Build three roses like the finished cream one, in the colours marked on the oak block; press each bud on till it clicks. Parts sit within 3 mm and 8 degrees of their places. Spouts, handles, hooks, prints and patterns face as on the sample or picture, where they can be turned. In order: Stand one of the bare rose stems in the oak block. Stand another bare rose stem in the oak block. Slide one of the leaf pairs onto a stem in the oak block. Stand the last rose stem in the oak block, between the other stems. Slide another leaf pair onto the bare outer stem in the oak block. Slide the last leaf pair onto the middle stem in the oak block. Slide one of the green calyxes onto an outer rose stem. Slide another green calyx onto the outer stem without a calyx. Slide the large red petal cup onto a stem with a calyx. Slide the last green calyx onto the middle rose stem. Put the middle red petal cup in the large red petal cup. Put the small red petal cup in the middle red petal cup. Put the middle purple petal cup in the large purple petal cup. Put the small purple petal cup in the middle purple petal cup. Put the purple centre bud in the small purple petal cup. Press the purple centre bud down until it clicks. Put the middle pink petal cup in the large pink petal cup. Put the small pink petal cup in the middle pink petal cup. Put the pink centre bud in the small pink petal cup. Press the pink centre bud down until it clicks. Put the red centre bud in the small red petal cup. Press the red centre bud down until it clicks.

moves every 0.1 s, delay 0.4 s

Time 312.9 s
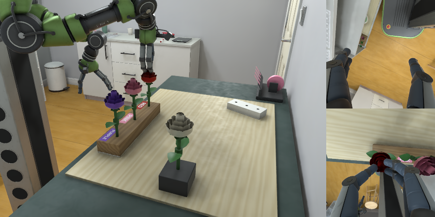C525 R487568475500600500481500402014t500484646i512515647m488516647e404530430 L419612539515599500401515502126t500575645i512426647m488426647e351515541

hold
hold
hold
R499500500500499500500
R498500499500494500500
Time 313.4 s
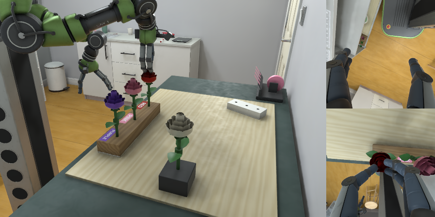C525 R487568475500600500481500402014t500485645i512516647m488516647e404530430 L419612539515599500401515502126t500575645i512426647m488426647e351515541

R497500498500489500500
R498500498500490500500
hold
R499499499t500502499i500499499m500499499
Rt500497500i500502500m500502500
